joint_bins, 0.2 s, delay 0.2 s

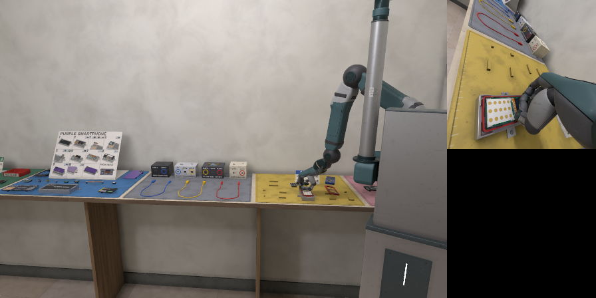R joints -78 49 125 -32 1, 145 468 872, 0 3 -100, 22 97 3, 0, tips 16 41 100, 20 52 102, 7 44 65. Torso joints 743. Base. Camera -1214 -29 1405, 79 58 -22, 59 -81 -1

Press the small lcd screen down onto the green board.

129 114 135 134 127 0 129 129 128 129 127 128 128 128 128 128 128 128 128
